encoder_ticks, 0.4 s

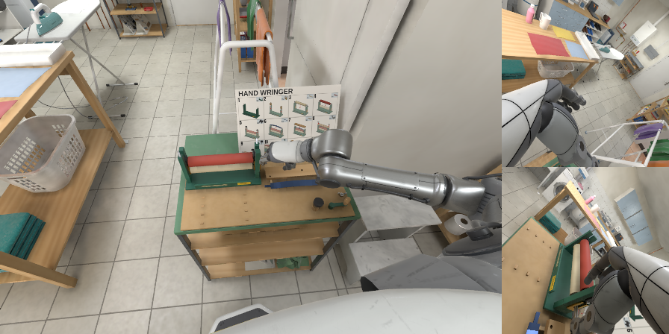R joints 15 62 -43 126 37 -35 -4, 548 -232 171, 38 4 -92, 44 87 22, 41, tips 12 10 134, 16 86 136, 7 47 80, -11 43 72. L joints 65 82 -22 120 -108 80 -41, 590 238 644, 61 -69 -39, -58 -72 37, 104, tips 9 10 133, 25 -112 135, 6 -113 135, -11 -113 131. Torso joints 883. Base. Head -17 52. Camera 127 -22 754, 59 -18 -79, -29 -96 0
2220,2755,1556,3477,2473,1653,2005,41,12,10,134,16,86,136,7,47,80,-11,43,72,2783,2979,1798,3408,824,2954,1585,104,9,10,133,25,-112,135,6,-113,135,-11,-113,131,883,0,0,2048,1853,2636

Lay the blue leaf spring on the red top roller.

2060,2712,1667,3470,2415,1708,2121,23,14,24,134,16,76,136,6,47,80,-11,44,71,2784,2977,1797,3408,823,2954,1585,104,9,10,133,25,-112,135,6,-113,135,-11,-113,131,883,0,0,2048,1853,2636
